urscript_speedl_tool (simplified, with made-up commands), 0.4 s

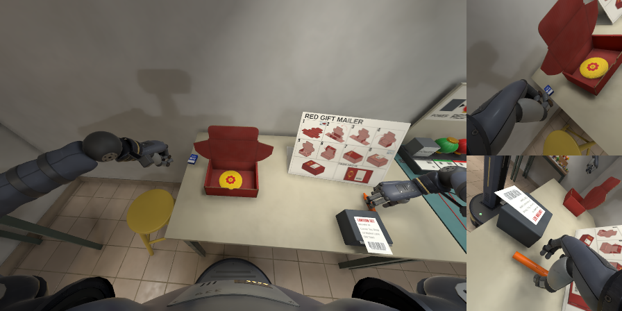R 589 613 251, 0 100 0, -100 0 6, 43, tips 15 18 124, 24 76 125, 7 76 125, -10 40 66, -21 39 59. L -253 465 344, 0 100 0, -40 0 -92, 0, tips 34 -65 102, 21 -42 64, 5 -40 64, -10 -37 59, -22 -37 55. Base. Head 0 50. Camera 1442, 0 77 64, 100 0 0

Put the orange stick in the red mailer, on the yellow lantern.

right: speedl(in_tool([0.002, -0.001, 0.073, 0.00, 0.00, 0.00]), a=5)
right: rq_move(139)
right: set_thumb([0.000, 0.000, 0.000])
right: set_index([0.000, 0.000, 0.000])
right: set_middle([0.000, 0.000, 0.000])
right: set_ring([0.000, 0.000, 0.000])
right: set_little([0.000, 0.000, 0.000])
left: speedl(in_tool([0.000, 0.000, 0.000, 0.00, 0.00, 0.00]), a=5)
left: rq_move(255)
left: set_thumb([0.000, 0.000, 0.000])
left: set_index([0.000, 0.000, 0.000])
left: set_middle([0.000, 0.000, 0.000])
left: set_ring([0.000, 0.000, 0.000])
left: set_little([0.000, 0.000, 0.000])
set_base([0.000, 0.000, 0.000])
set_head([0.00, 0.00])
